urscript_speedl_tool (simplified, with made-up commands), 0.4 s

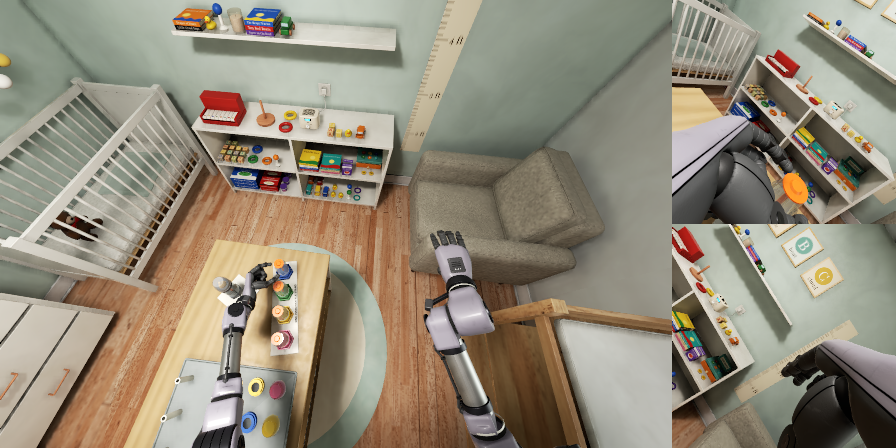R 316 637 248, 29 82 49, -19 -45 87, 96, tips 15 -12 123, 26 105 124, 5 106 125, -16 106 122, -40 102 103. L -249 857 263, 72 38 58, 66 -14 -74, 28, tips 15 -17 124, 23 -76 126, 5 -44 74, -11 -40 66, -27 -38 59. Base. Camera 1799, 0 87 48, 100 0 0

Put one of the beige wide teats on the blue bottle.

right: speedl(in_tool([0.000, 0.000, 0.000, 0.00, 0.00, 0.00]), a=5)
right: rq_move(0)
right: set_thumb([0.000, 0.000, 0.000])
right: set_index([0.000, 0.000, 0.000])
right: set_middle([0.000, 0.000, 0.000])
right: set_ring([0.000, 0.000, 0.000])
right: set_little([0.000, 0.000, 0.000])
left: speedl(in_tool([0.005, 0.019, -0.028, 0.15, 0.02, -0.05]), a=5)
left: rq_move(182)
left: set_thumb([0.000, 0.000, 0.000])
left: set_index([0.000, 0.000, 0.000])
left: set_middle([0.000, 0.000, 0.000])
left: set_ring([0.000, 0.000, 0.000])
left: set_little([0.000, 0.000, 0.000])
set_base([0.000, 0.000, 0.000])
